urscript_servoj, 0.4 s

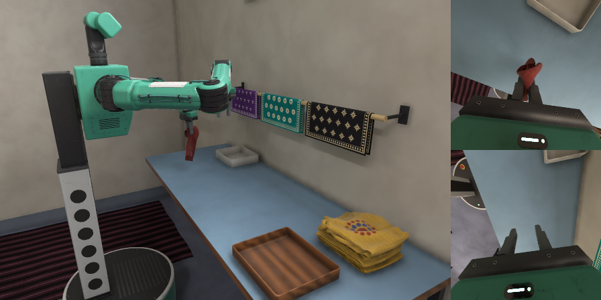R joints 89 49 -77 110 -86 101 -29, 545 -227 364, 1 1 -100, 100 1 1, 40. L joints 81 34 -91 117 77 -88 100, 488 90 216, 5 0 -100, 28 -96 2, 11. Torso joints 738. Base. Camera -67 -1464 637, 42 85 -31, 89 -45 -3
servoj([1.5578, 0.8521, -1.3480, 1.9209, -1.5082, 1.7589, -0.5036]) # right
rq_move(162) # right
servoj([1.4094, 0.5885, -1.5873, 2.0392, 1.3468, -1.5283, 1.7378]) # left
rq_move(229) # left
set_torso([0.738])
set_base([0.000, 0.000, 0.0000])

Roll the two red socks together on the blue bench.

servoj([1.3921, 0.5815, -1.5589, 1.9909, 1.3204, -1.5258, 1.9887]) # left
rq_move(237) # left
set_base([0.000, 0.000, 0.0001])
